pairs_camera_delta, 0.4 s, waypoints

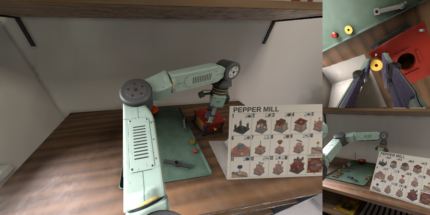R 258 53 564, 1 82 57, 30 -54 79, 23. Base. Camera 495, 0 -82 -57

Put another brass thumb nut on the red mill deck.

position x=-8 y=-1 z=+3 rotation rx=+0.0 ry=-0.3 rz=+0.4 grip=-5 | base forward=+0 left=+0 turn_left=+0.0
